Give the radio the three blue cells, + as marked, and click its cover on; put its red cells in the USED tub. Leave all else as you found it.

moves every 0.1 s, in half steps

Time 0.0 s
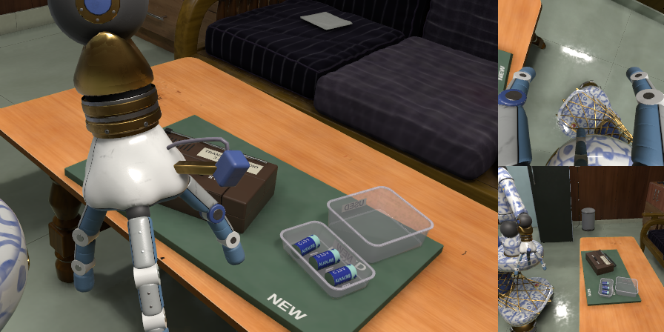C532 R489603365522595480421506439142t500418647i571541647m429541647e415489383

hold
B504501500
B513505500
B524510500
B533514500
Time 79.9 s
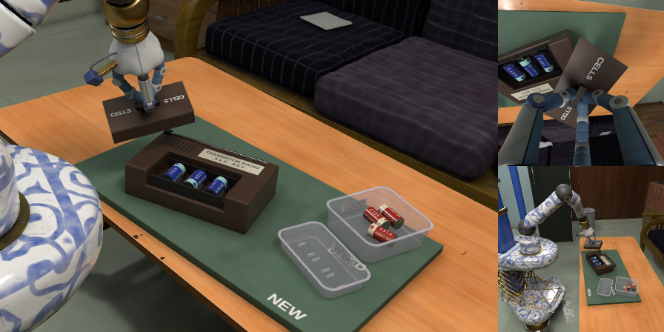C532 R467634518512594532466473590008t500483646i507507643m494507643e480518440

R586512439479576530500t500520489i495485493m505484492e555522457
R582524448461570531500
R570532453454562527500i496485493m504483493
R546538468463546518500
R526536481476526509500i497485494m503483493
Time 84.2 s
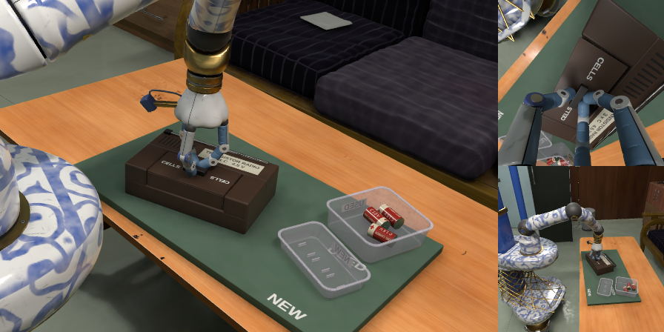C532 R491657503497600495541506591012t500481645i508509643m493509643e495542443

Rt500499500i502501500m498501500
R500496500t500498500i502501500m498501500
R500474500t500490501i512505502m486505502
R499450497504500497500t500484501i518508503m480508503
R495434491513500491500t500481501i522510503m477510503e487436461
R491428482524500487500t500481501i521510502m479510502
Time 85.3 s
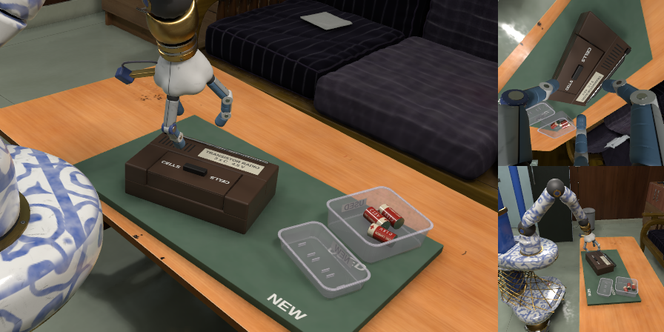C532 R488632497518594529538466586074t500454646i539522647m462523647e476508428

R486466478524500487500
R491480487517500492500e484484477
R497494496e500498491
hold
hold
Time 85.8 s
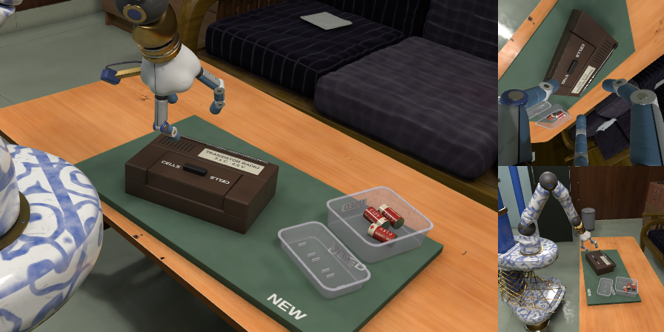C532 R486627494524588541536453581074t500454646i539522647m461523647e470503425

hold
hold
hold
hold
hold
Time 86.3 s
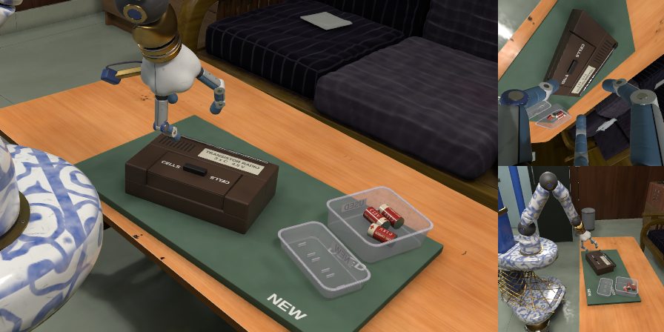C532 R487627494524588541536453581074t500454646i539522647m461523647e470503425

hold
hold
hold
hold
hold
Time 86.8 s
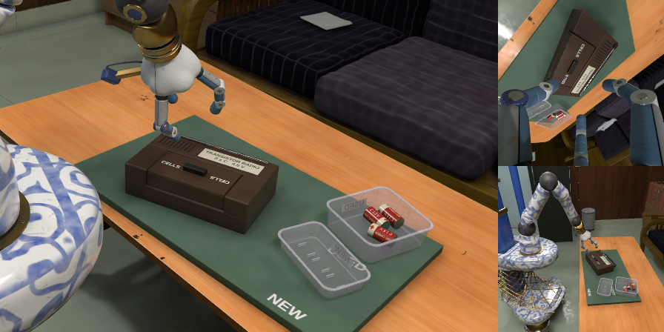C532 R487627494524588541536453581074t500454646i539522647m461523647e470503425

done
